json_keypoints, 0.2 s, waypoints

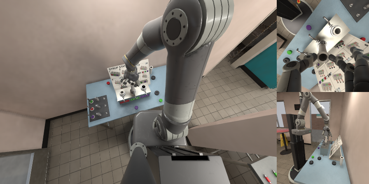R 430 205 262, 3 2 -100, 55 83 4, 35, tips 0 -30 175, 30 95 177, 0 28 177, -30 95 176. Base. Head 0 63. Camera 2 155 944, 45 0 -89, -1 -100 0
{"arm": {"points": [426.7, 201.8, 382.0, 415.2, 181.8, 261.1, 445.5, 227.5, 263.1], "thumb": [0.0, -29.7, 175.1], "index": [30.3, 94.6, 176.6], "middle": [0.0, 28.4, 177.2], "ring": [-30.3, 94.9, 176.4]}, "base": [0.0, 0.0, 0.000], "head": [-0.008, 1.102]}

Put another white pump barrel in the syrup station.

{"arm": {"points": [427.6, 202.1, 376.2, 420.1, 188.2, 255.6, 442.0, 221.4, 257.0], "thumb": [0.0, -10.7, 168.2], "index": [30.3, 94.5, 176.7], "middle": [0.0, -1.0, 165.7], "ring": [-30.3, 94.8, 176.5]}, "base": [0.0, 0.0, 0.001]}
